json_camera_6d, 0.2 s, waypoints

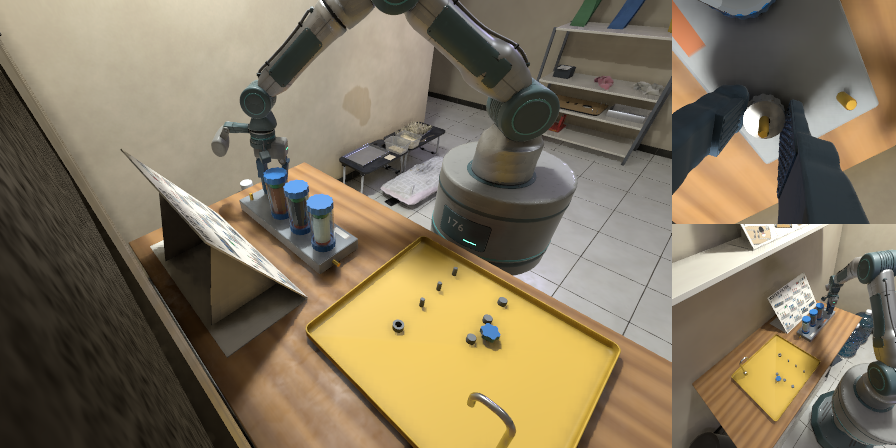R -192 -104 938, -3 79 61, -100 -7 5, 29. Base. Camera 569, -4 -77 -64
{"arm": {"position": [-0.192, -0.104, 0.938], "rotation": [-0.086, 0.610, -0.788, -0.996, -0.073, 0.051], "gripper": 0.029}, "base": [0.000, 0.000, 0.000]}

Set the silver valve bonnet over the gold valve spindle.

{"arm": {"position": [-0.191, -0.108, 0.943], "rotation": [-0.520, 0.542, -0.661, -0.854, -0.354, 0.381], "gripper": 0.001}, "base": [0.000, 0.000, 0.000]}
